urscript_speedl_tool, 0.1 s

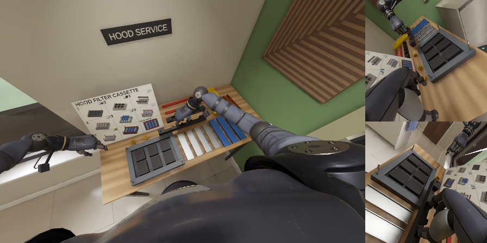R 1 624 371, 2 100 1, -93 2 -37, 21, tips 15 22 124, 15 70 125, 7 45 63, -10 42 57, -22 41 51. L -433 611 198, 0 100 0, -93 0 -38, 40, tips 15 -9 124, 15 -84 126, 6 -44 74, -10 -40 66, -21 -39 60. Base. Head -18 58. Camera 748, 0 85 53, 100 0 0

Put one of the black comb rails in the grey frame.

speedl(in_tool([0.151, 0.190, -0.008, 0.00, 0.00, 0.00]), a=5) # right
rq_move(242) # right
set_thumb([0.000, 0.000, 0.000]) # right
set_index([0.000, 0.000, 0.000]) # right
set_middle([0.000, 0.000, 0.000]) # right
set_ring([0.000, 0.000, 0.000]) # right
set_little([0.000, 0.000, 0.000]) # right
speedl(in_tool([0.000, 0.000, 0.000, 0.00, 0.00, 0.00]), a=5) # left
rq_move(150) # left
set_thumb([0.000, 0.000, 0.000]) # left
set_index([0.000, 0.000, 0.000]) # left
set_middle([0.000, 0.000, 0.000]) # left
set_ring([0.000, 0.000, 0.000]) # left
set_little([0.000, 0.000, 0.000]) # left
set_base([0.000, 0.000, 0.00])
set_head([0.00, 0.00])
